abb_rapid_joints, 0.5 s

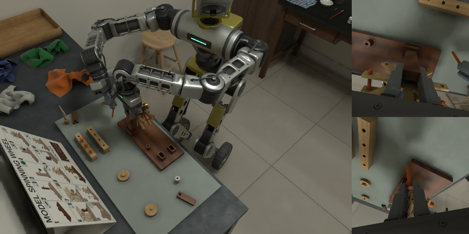R joints 71 50 -61 99 -85 79 108, 487 -160 114, 13 48 -86, -87 -35 -33, 10. L joints 94 -2 -80 61 87 -99 50, 499 -52 145, 3 0 -100, -23 -97 0, 25. Torso joints 308. Base. Camera 944 473 938, -52 -36 -77, -59 81 2
T_ROB_R: MoveAbsJ [70.7,50.3,-61.4,98.7,-85.2,78.9,108.4], vmax, fine, tool0;
T_ROB_R: g_MoveTo 10.0;
T_ROB_L: MoveAbsJ [93.5,-2.0,-80.2,60.7,86.9,-99.2,49.5], vmax, fine, tool0;
T_ROB_L: g_MoveTo 24.9;
Set_torso [308.1];
Set_base [0.0,0.0,0.0];

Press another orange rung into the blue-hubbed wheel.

T_ROB_R: MoveAbsJ [68.0,49.6,-70.8,135.7,-120.9,80.5,118.6], vmax, fine, tool0;
T_ROB_R: g_MoveTo 0.0;
T_ROB_L: MoveAbsJ [93.3,-2.3,-80.3,60.2,87.3,-99.6,49.1], vmax, fine, tool0;
T_ROB_L: g_MoveTo 0.1;
